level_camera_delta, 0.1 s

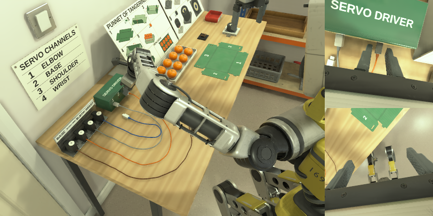R 306 431 854, 0 100 0, 89 0 45, 110. L -171 664 752, -38 91 19, 46 0 89, 28. Base. Camera 711, -3 72 69, 100 4 0

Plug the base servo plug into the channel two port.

R500500500 L521483502500498500500 B500500500
